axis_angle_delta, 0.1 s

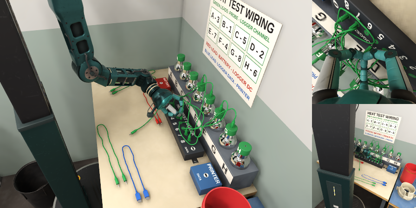R 425 -165 94, 56 -53 -63, 41 84 -35, 0, tips 0 -10 138, 5 3 135, -9 5 138. Base. Camera -55 -745 797, 39 65 -65, 86 -51 1

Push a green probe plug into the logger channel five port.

position: 0.4 0.0 0.1; gripper: 0.6; thumb: 0.0 1.6 -1.4; index: -1.7 -1.0 -1.7; middle: 2.0 -1.2 -2.0
base: 0.0 0.0 0.0
